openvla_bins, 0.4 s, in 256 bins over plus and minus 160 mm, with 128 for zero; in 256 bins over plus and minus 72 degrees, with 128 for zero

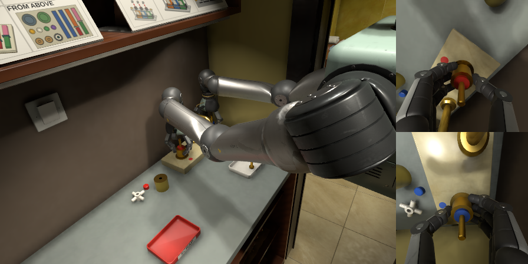R 65 -33 1205, 11 85 52, -77 -26 58, 36, tips 0 -27 144, 23 20 145, 0 27 146, -23 20 145. L -72 71 1053, 10 85 51, -99 3 16, 34, tips 0 26 145, 23 -17 146, 0 -25 147, -23 -17 146. Base. Camera 664, -9 -85 -51

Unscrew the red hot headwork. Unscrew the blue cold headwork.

128 128 128 120 63 87 42 128 130 127 128 127 128 128 126 128 128 127 128 128 127 127 120 62 89 38 128 127 128 128 129 127 128 130 127 128 129 128 128 128 128
